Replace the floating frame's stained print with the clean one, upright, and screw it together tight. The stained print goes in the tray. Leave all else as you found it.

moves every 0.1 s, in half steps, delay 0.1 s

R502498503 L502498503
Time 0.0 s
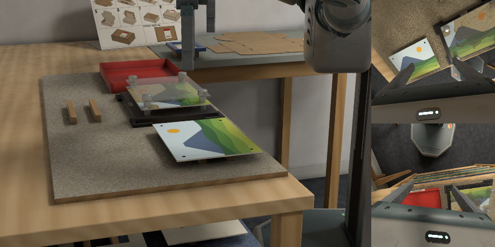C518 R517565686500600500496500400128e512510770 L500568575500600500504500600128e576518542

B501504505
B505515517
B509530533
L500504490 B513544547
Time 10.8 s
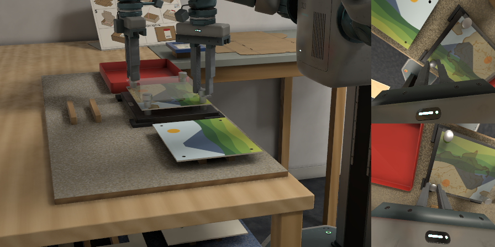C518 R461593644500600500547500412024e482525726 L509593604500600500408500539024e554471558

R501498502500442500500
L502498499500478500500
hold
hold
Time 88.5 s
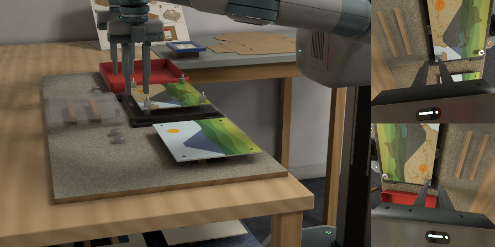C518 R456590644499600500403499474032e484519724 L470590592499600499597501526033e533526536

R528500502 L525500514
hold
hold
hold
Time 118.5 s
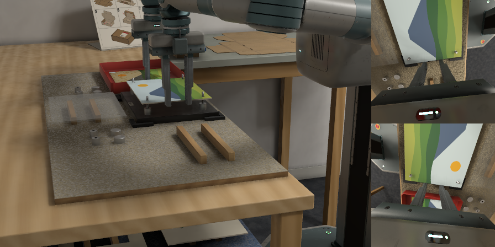C518 R476598656499600502403500475040e486520738 L493598592501600498597499526040e542530524

R505510494 L500510510
R503502500494500499500 L503500500
R500496510 L504494492
R499472513 L506470491
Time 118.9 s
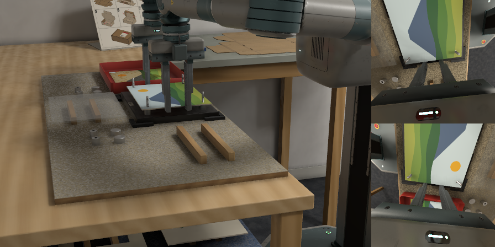C518 R476601656500600502403500475040e485522739 L493601592501600499597499526040e541531524

R495442511 L503442490
R488428504 L493430490501500502500e508464501
R470434499500500500497 L476436483501500502497
R435458495e500486483 L443458467
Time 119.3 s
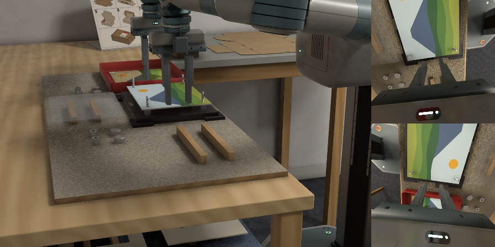C518 R475595657500600500403500475040e487519741 L493595591500600500597500525040e544528523

R401478492 L412478452
R378492490 L394490440
R368498490 L386496436498500501497
R367498491500500503497 L385498434498500501500e458506542
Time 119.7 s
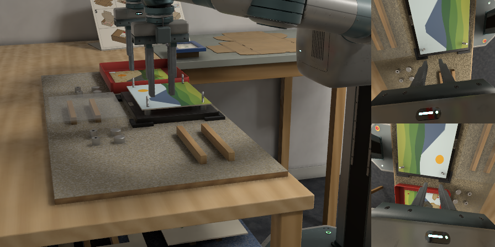C518 R462590656501600500403501475037e486518738 L481589584501600501597499525037e542527525

R368498490500500503495 L386498436
R367498491 L385498434
R368502490 L386504436500498503497
R378524490 L394524440
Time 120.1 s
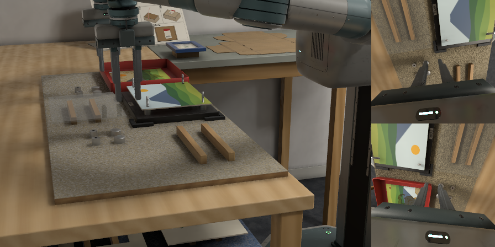C518 R440589655501600500403501475032e483522729 L462589574501600501597499525034e535528532

R395546493 L408546450
R429562496 L439562465497500502500
R462562498 L467562481e474536528
R487546499 L490544493e486524512
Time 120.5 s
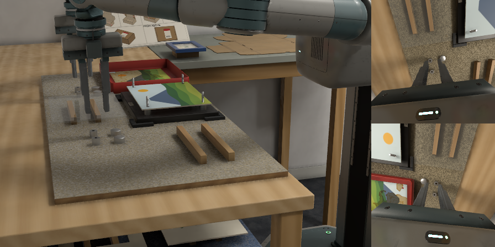C518 R422595654502600500403501475032e481528716 L446595566501600501597498526031e527533541

R498524501500498503500 L499522498e495512506
hold
R503500500 L503502500
hold
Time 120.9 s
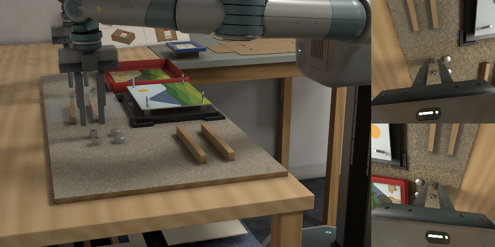C518 R420601654500600500403500474032e480532716 L444601565500600500597500526031e526535542

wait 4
R503498500
L504500499
hold
hold
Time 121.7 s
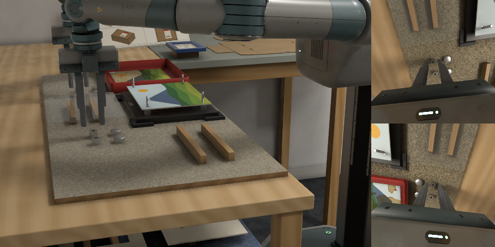C518 R420601654500600500403500474032e480532716 L444601565500600500597500526031e527535542

L503498500
R503498500
hold
R503500500 L503500500
R503512500 L503512500
R504526499 L503526500
R503536500 L503534500
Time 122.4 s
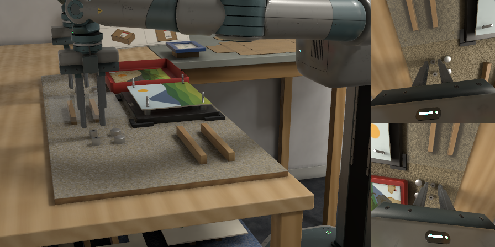C518 R420602654500600500403500474032e480532716 L444602565500600500597500526031e527536542

R503534500 L503532500
R503524500 L503522500
hold
hold
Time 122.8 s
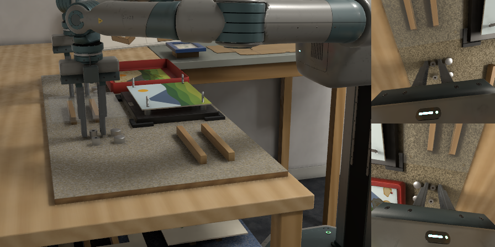C518 R420607654500600500403500474032e480535716 L444607565500600500597500526031e527539541

R503498500500500500481 L501498502500500500482
L501498502
hold
hold
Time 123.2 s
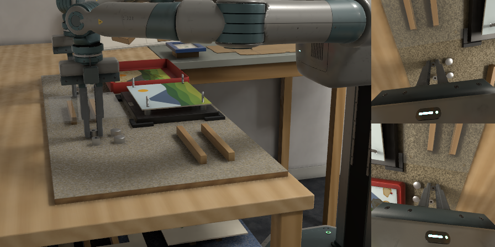C518 R420608654500600500403500474017e480535716 L444608565500600500597500526017e527539541

R503494500 L503492500
R503470500 L503470500
R503444500e505470487 L503444500
R506420501 L504422502
R516412501 L513412508e500456510
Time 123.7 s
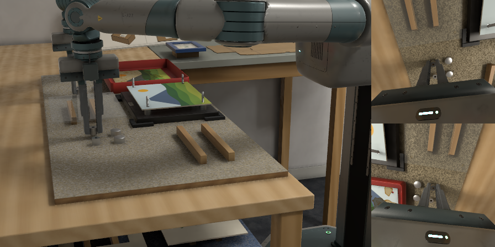C518 R420604654500600500403500474017e480533715 L444604565500600500597500526017e527538541

R546414502 L539412524e516452488
R581424504 L570422544e531454468
R616446504 L598446563e544466452
R636468505 L617468572e546478448
